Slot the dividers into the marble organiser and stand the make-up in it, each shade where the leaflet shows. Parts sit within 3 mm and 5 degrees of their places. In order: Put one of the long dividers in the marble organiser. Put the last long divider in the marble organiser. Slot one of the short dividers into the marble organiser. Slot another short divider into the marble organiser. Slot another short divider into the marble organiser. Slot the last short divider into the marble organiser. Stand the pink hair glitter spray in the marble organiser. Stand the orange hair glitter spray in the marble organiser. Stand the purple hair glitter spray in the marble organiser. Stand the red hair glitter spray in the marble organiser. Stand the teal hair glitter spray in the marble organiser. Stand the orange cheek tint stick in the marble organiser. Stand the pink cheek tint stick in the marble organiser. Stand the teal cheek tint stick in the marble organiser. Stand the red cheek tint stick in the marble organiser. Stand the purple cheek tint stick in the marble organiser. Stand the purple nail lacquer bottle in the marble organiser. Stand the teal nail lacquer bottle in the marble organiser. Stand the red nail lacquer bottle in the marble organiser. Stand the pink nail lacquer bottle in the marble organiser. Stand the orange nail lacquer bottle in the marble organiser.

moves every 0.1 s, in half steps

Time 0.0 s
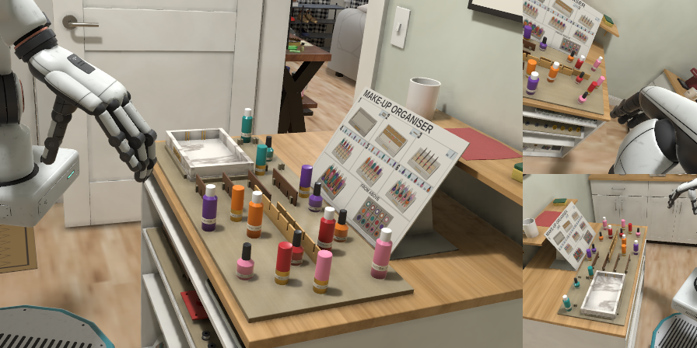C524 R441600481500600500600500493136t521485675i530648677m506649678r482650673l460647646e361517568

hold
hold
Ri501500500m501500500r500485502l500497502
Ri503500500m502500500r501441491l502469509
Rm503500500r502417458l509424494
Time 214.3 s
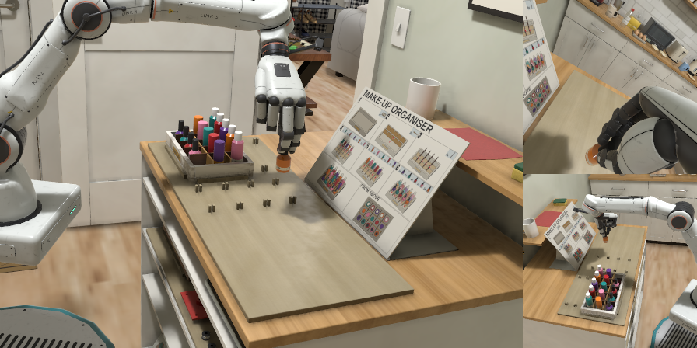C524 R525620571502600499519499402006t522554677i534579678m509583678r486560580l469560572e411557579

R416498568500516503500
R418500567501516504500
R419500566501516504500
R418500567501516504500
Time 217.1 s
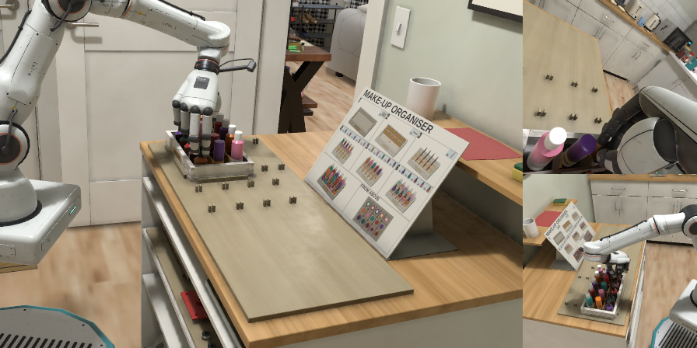C524 R474644614498600496485496401006t522554677i534579678m509582678r486560580l469560572e396552591

R499500498t500505499i499497499m500497499
Rt499500500i500499500m500499500
Rt500499500i500501500m500501500
Rt500499500i500502500m500502500
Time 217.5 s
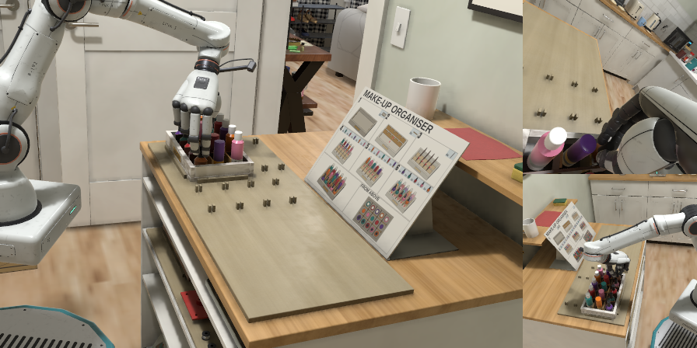C524 R474644614498600496485496401008t522552677i534580678m509583678r486560580l469560572e396552591

R497498500t500498500i500503500m500503500
R496492498t500498500i500503500m500503500
R498470497500498500500t500493500i500507500m500506500r500500504l501498504
R499446498500496500500i500505500r500498505l500498504
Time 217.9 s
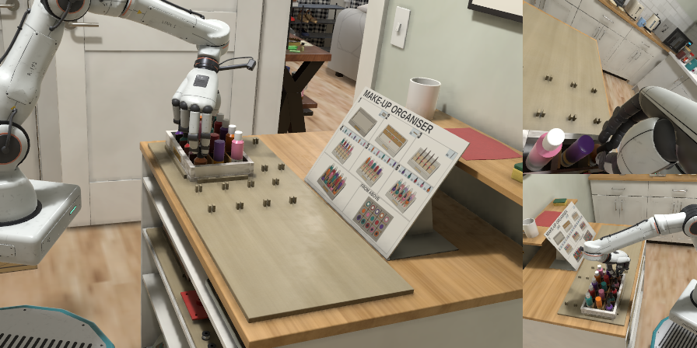C524 R474642614498600496486496401014t522550677i534584678m509587678r486560580l469560572e395552591

R497422502500488500500m500501500r500496506l501497508
R495408509500476500500m500498500r500498507l500499505
R490400520500470500500r500499506l500500504
R485406532500468500500r500501505l500500502
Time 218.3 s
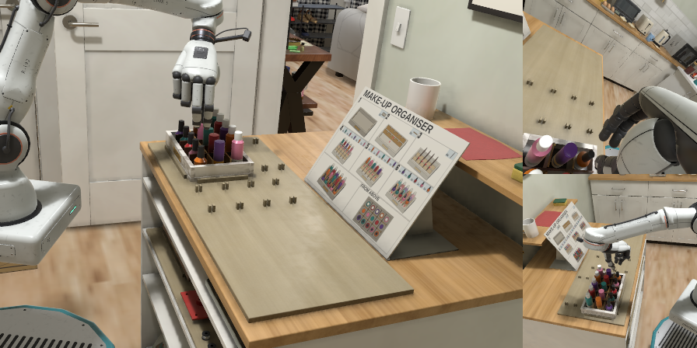C524 R473622617498600496501496400022t522545677i534588678m509588678r486557590l469557581e389548588

R476426554500466500500r500500503l501500502
R469450575500464500500r500500503l501500502
R467476584500468500500l501500502
R467494581500474500500l500499502
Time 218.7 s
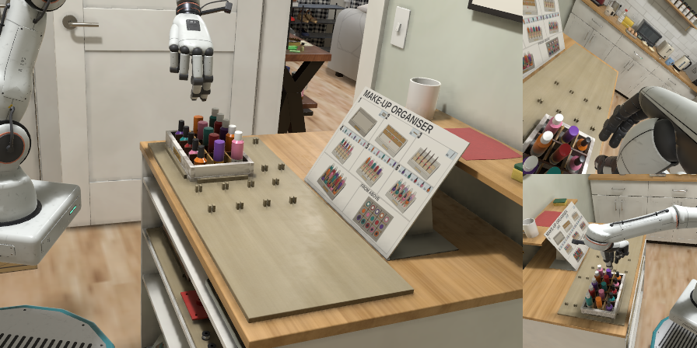C524 R467610632500600496527496404022t522545677i534588678m509588678r486557594l470557583e383547589

R474500564500480500500l500499501
R480500546500486500500
R489500521503494500500
R495500506
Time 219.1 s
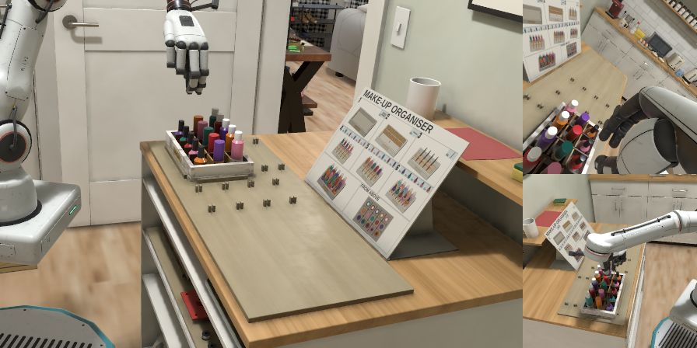C524 R463611642500600495537495407022t522544677i534588678m509588678r486557594l469556584e383548593

hold
hold
hold
hold
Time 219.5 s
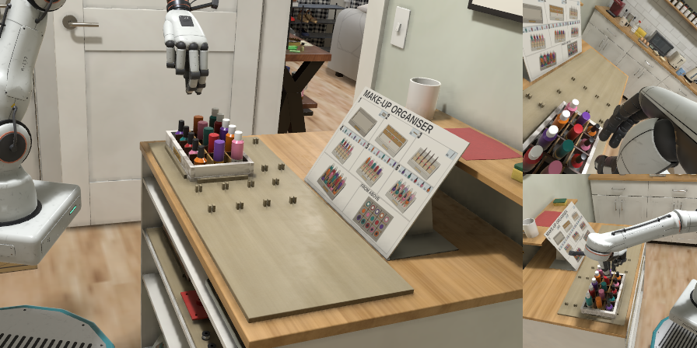C524 R463611642500600496537496407022t522544677i534588678m509588678r486557594l469556584e382548592

hold
hold
hold
hold
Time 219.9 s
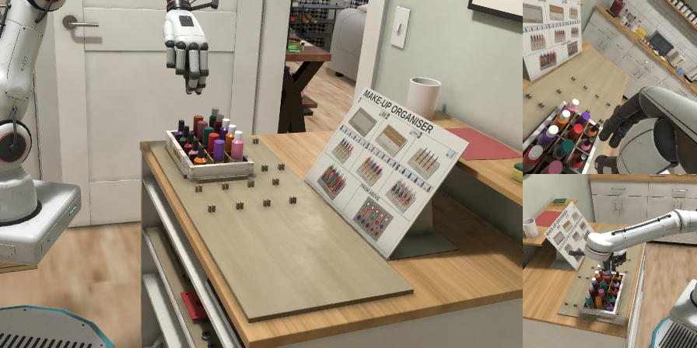C524 R463611642500600496537496407022t522544677i534588678m509588678r486557594l469556584e382548592

hold
hold
hold
hold
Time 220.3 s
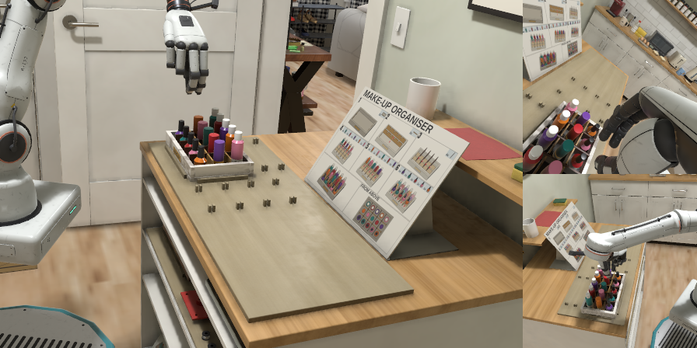C524 R463611642500600496537496407022t522544677i534588678m509588678r486557594l469556584e382548592

done
